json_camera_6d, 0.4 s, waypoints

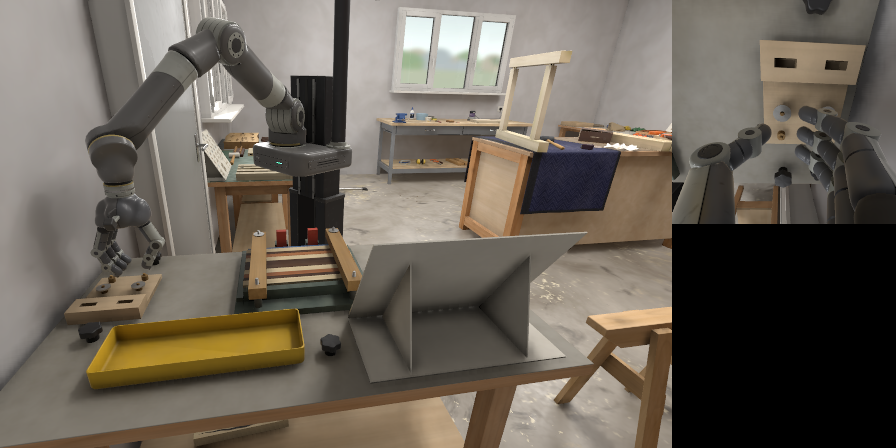R -504 94 866, -5 93 37, -98 2 -18, 34, tips 0 -29 176, 30 27 178, 0 28 178, -30 28 178. Base. Camera 1353, 3 -93 -37
{"arm": {"position": [-0.504, 0.094, 0.866], "rotation": [0.176, 0.377, -0.909, -0.983, 0.024, -0.181], "gripper": 0.034, "thumb": [0.000, -0.029, 0.176], "index": [0.030, 0.027, 0.178], "middle": [0.000, 0.028, 0.178], "ring": [-0.030, 0.028, 0.178]}, "base": [0.000, 0.000, 0.000]}

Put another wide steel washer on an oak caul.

{"arm": {"position": [-0.505, 0.141, 0.886], "rotation": [0.185, 0.381, -0.906, -0.982, 0.033, -0.186], "gripper": 0.034, "thumb": [0.000, -0.030, 0.175], "index": [0.030, 0.027, 0.178], "middle": [0.000, 0.027, 0.178], "ring": [-0.030, 0.027, 0.178]}, "base": [0.000, 0.000, 0.000]}
